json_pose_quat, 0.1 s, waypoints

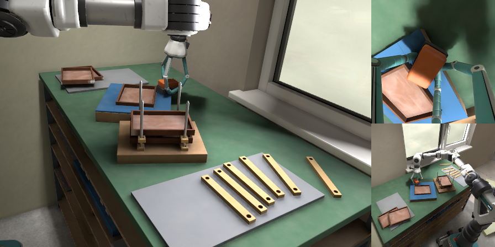R 427 -630 857, 5 9 -99, -91 -41 -9, 36, tips 0 -42 199, 5 15 194, -4 15 194. Base. Camera -730 -481 1290, 88 -17 -44, -15 -99 8
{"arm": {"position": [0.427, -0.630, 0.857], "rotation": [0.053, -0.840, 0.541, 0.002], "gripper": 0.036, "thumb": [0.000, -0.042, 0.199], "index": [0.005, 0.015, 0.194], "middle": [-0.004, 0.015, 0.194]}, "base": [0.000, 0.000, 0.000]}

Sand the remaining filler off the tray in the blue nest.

{"arm": {"position": [0.419, -0.639, 0.857], "rotation": [0.055, -0.839, 0.541, 0.002], "gripper": 0.022, "thumb": [0.000, -0.008, 0.190], "index": [-0.009, -0.005, 0.186], "middle": [0.009, -0.005, 0.185]}}
